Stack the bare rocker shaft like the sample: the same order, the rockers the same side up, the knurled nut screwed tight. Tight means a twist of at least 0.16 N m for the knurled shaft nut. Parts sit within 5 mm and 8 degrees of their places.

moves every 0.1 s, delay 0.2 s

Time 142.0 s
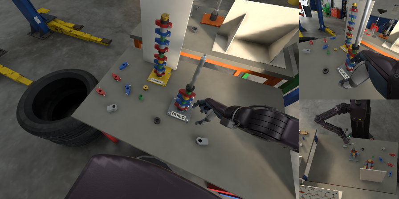C558 R541609303450587498497500600036t513506605i512572605m506537562r492534555l482533550e613555237 E524559

hold
hold
R499497500
R499491500e500490499
R499482500e500481499
R499475500e500474499
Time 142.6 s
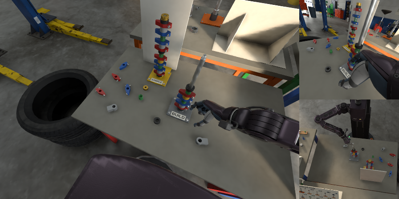C558 R540610302450587497493500600036t513506605i512572605m506537562r492534555l482533550e613555238 E524559

R499472500e500473499
R499472500e500473499
R499476500e500475500
R499484500e500482500
hold
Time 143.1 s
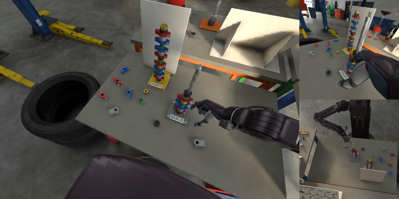C558 R541610302450587497493500600036t513506605i512572605m506537562r492534555l482533550e613555238 E524559

hold
hold
hold
hold
B500502502
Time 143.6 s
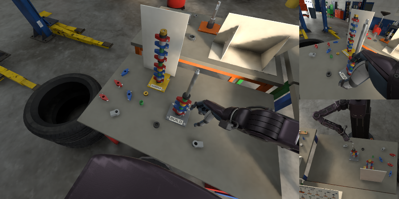C558 R541610302450587497493500600036t513506605i512572605m506537562r492534555l482533550e613555238 E524559

B500509511
B500521525
R496500502 B500533540
B499544553
B499553564
B498560572
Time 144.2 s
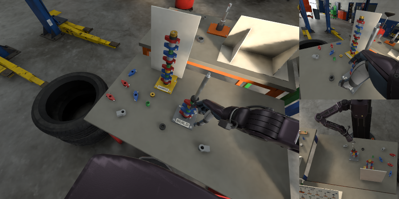C558 R540610303450587497493500600036t513506605i512572605m506537562r492534555l482533550e612555239 E524559

B498563576
B497563576
B498561574
B498555568
B499548560
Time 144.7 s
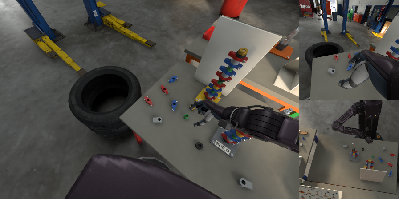C558 R540610302450587497493500600036t513506605i512572605m506537562r492534555l482533550e613555238 E524559

B499540548
B500529534
B500516519
hold
hold
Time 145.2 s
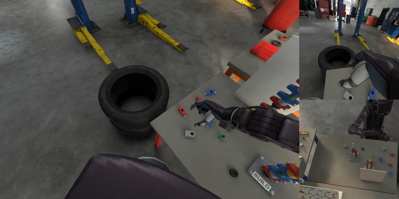C559 R541610302451587497493500600036t513506605i512572605m506537562r492534555l482533550e614555237 E525559

hold
hold
hold
E498500
E483498
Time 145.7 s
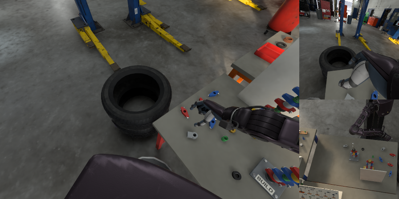C558 R541610303450587497493500600036t513506605i512572605m506537562r492534555l482533550e613555238 E524559

E454494
E419490
R499500500 E388486
E368484
E363483
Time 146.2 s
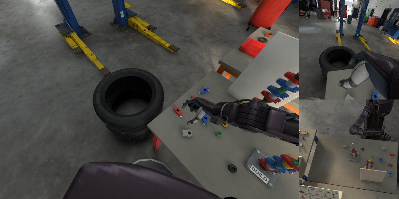C557 R531611308451587490479500598036t513506605i512572605m506537562r492534555l482533550e612555254 E516558

E374484
E400487
E437492
hold
hold
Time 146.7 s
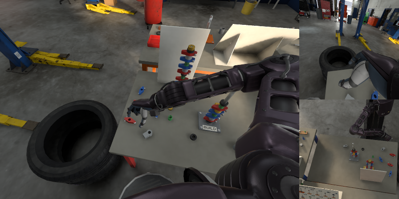C553 R480612311468587462423500564036t513506605i512572605m506537562r492534555l482533550e577556319 E478553

hold
hold
hold
hold
R496504507500497500500
R492509516500493500500
